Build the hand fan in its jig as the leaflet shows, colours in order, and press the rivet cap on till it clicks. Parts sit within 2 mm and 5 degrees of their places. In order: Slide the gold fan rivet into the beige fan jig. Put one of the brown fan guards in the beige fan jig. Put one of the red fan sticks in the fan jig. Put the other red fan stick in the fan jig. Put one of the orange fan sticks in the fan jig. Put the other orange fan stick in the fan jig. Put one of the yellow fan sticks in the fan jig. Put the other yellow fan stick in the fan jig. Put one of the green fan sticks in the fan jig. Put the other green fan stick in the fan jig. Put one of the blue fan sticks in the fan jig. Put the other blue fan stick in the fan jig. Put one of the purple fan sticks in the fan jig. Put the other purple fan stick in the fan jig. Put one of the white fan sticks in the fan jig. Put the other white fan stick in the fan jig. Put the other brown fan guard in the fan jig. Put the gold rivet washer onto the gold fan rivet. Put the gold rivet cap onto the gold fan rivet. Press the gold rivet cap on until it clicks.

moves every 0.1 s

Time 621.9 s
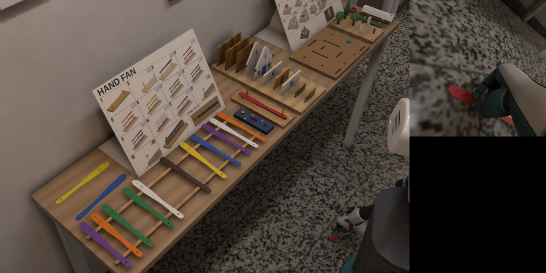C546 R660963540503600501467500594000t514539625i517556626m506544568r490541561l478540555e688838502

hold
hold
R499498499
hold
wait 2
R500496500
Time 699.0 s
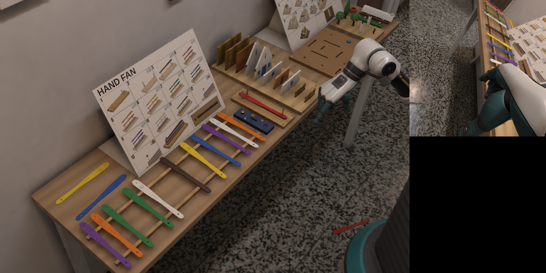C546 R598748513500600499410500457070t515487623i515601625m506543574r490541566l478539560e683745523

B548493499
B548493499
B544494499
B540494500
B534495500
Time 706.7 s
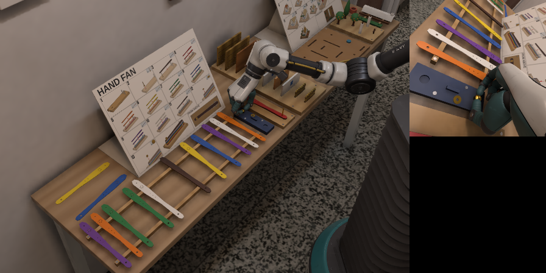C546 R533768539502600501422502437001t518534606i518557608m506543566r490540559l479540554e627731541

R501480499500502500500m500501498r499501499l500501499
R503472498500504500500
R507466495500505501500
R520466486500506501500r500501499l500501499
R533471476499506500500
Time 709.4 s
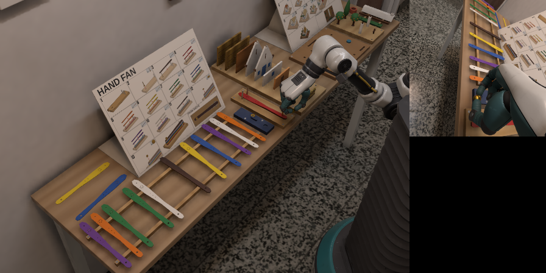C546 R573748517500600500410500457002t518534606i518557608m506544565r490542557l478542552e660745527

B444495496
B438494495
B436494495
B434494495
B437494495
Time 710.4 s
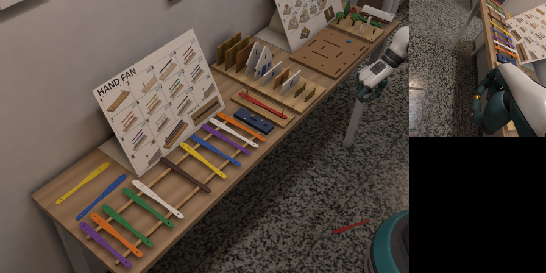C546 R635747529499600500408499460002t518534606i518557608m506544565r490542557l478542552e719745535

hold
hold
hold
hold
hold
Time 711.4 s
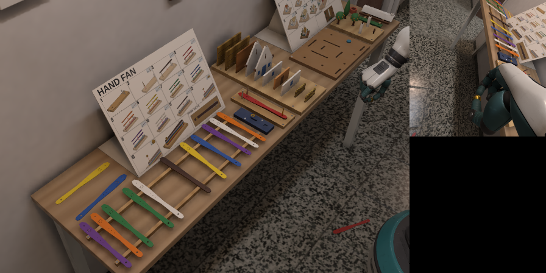C546 R636748529500600500408500460002t518534606i518557608m506544565r490542557l478542552e721745535

R495504492497496502500
R492508487495494503500
R489511484493493504500
R486514478490491506500
R484516475487491507500
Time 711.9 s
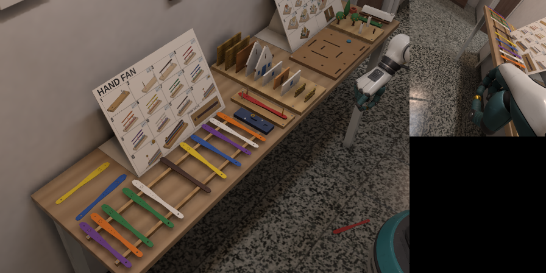C546 R631753522494599489414490451002t519534606i518557608m506544565r490542557l478542552e722745535

R484517474485492508500
R484517475484493508500
R485515477484496508500
R486514480483498508500
R487513484483501508500
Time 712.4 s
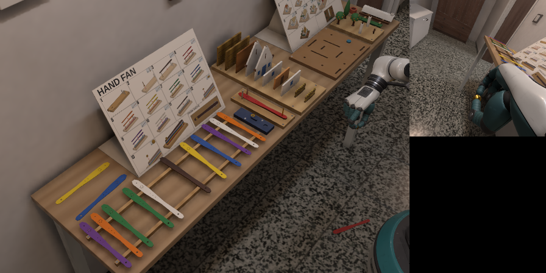C546 R622762509484591461422464449002t519534606i518557608m506544565r490542557l478542552e724745537

R488513488484503508500
R488513492484506507500
R488513496485508506500
R489513500486510504500
R490513503487511503500
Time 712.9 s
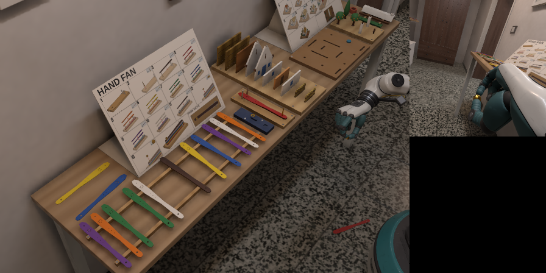C546 R614768505469574441423444470002t519534606i518557608m506544565r490542557l478542552e727746538

R491515507488512503500
R491517510490513502500
R493518514491514501500
R494520516491516500500
R496524520492517498500
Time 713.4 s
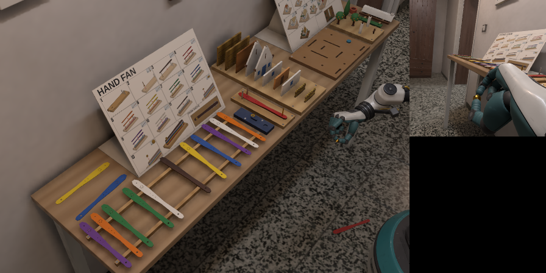C546 R609778511452562438421439501002t519534606i518557608m506544565r490542557l478542552e729746539

R497525522493518497500
R499525523495517496500
R502526522496516496500
R504527523496516495500
R506529524497517494500
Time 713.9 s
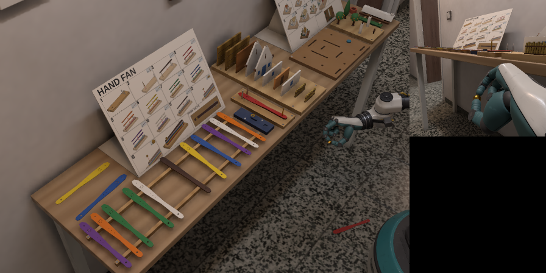C546 R609792524439560448421446531002t519534606i518557608m506544565r490542557l478542552e730746540

R509531526497517493500t499502499
R512531526498517492500
R513529524499516492500
R514529521499514492500
R518531522499515491500
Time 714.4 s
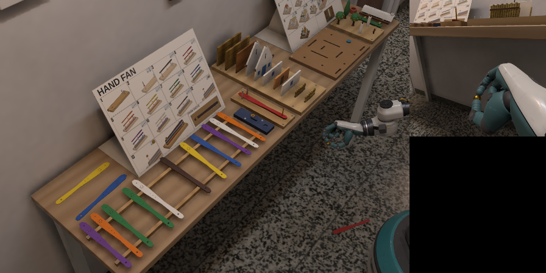C546 R614809538435567464427459555002t518534606i518557608m506544565r490542557l478542552e732746540

R522534525499516489500
R524534524500515488500
R525531522500514489500
R526530520500513489500
R528529519500513488500
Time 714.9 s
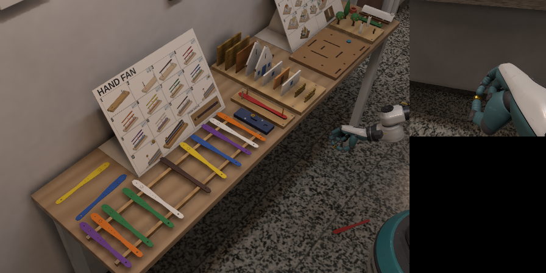C546 R627827550441578479438473573002t518534606i518557608m506544565r490542557l478542552e733746541

R530528518501513487500
R532527517501512487500
R535528516500512487500
R537527515500512487500
R539525513500512486500
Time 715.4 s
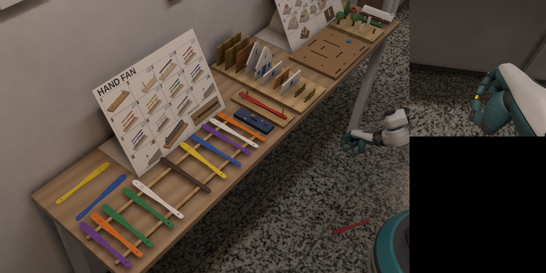C546 R645843560458590491451486586002t518534606i518557608m506544565r490542557l478542552e735746542

R540524512500512485500
R538521510500511486500
R536518508500509487500
R539517507500509486500
R544518507500510485500
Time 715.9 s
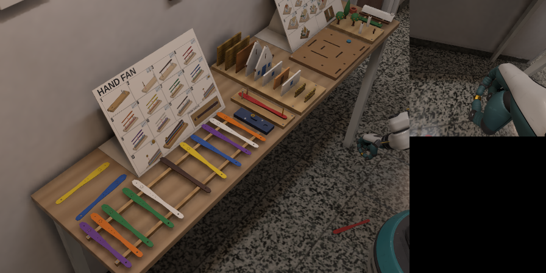C546 R666855565481598497466497594002t518534606i518557608m506544565r490542557l478542552e736745542

R542515505499509486500
R537512503499508487500
R527507502499506490500
R516504500500504494500
R508501500500502497500
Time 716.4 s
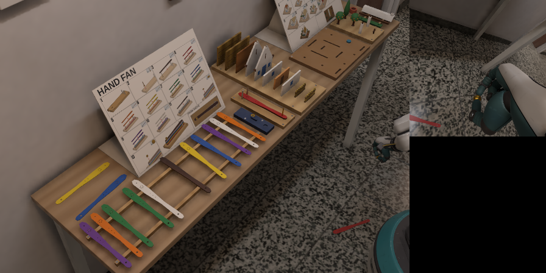C546 R684861567500600497479503598002t518534606i518557608m506544565r490542557l478542552e736745543

hold
hold
hold
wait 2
R499498501
hold
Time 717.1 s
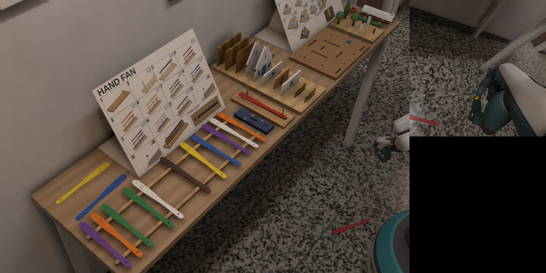C546 R684861568501600496479504598002t518534606i518557608m506544565r490542557l478542552e736745543

R499499500
hold
hold
hold
R501501500
R501504500e500506501
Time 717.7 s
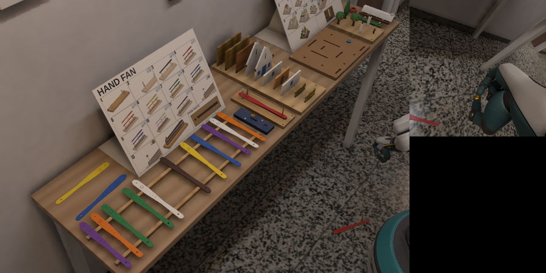C546 R684861568501600496479504598002t518534606i518557608m506544565r490542557l478542552e735745543

R501509499e502511501
R502513499e503517501
R501516500e502519501
R501520500e500521501
R500524500e495523500
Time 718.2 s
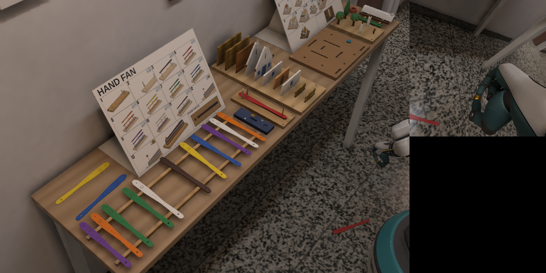C546 R685870568501600496479504598002t518534606i518557608m506544565r490542557l478542552e736754543

R500525499e493523499
R500522499500500499500e497522500
R501521499e499523501
R500520500e501522502
R501519500e503523502
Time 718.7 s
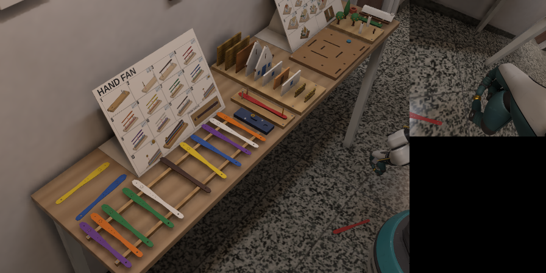C546 R685883567502600496479504598002t518534606i518557608m506544565r490542557l478542552e734765543

R500519500e503523502
R501520500e502523501
R500520500e502523502
R500520500e502523502
R501520500e503523502
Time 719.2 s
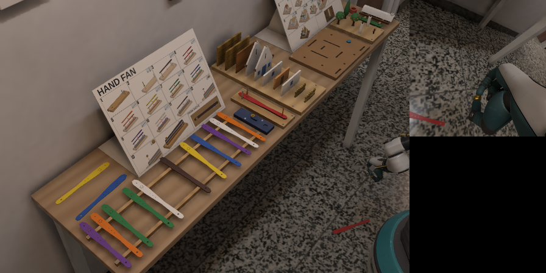C546 R686894568502600496479504598002t518534606i518557608m506544565r490542557l478542552e736777544

R501520499e501523501
R501520499e501523501
R500519500e501522502
R500518500e502522502
R501518500e502522502
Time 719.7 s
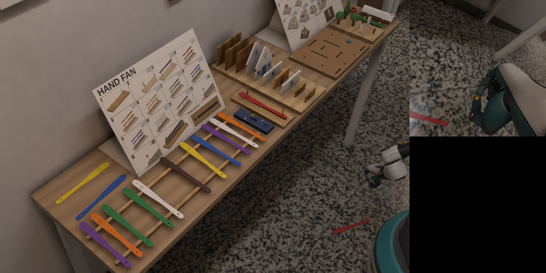C546 R686905568502600496479504598002t518534606i518557608m506544565r490542557l478542552e737789544

R501518500e502522502
R501518500e502522502
R500518500e502522502
R501519500e501523502
R500519500e502523502
